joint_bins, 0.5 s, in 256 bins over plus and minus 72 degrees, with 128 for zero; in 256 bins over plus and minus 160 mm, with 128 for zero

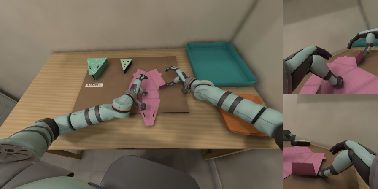R joints 64 35 -72 73 63 6 38, 610 31 42, 13 76 -64, 82 29 50, 63, tips 13 3 105, 18 79 105, 3 79 105. L joints 26 43 -46 118 -15 -60 118, 522 130 45, 62 -37 -69, -78 -23 -58, 65, tips 12 -1 102, 18 -79 105, 4 -79 106. Torso joints 215. Camera 150 22 526, 53 20 -82, 28 -96 -5

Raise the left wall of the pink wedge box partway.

121 127 143 135 129 114 125 213 128 127 127 128 128 128 128 128 128 128 128 128 128 128 128 128 240 128 128 128 128 128 128 128 128 128 128
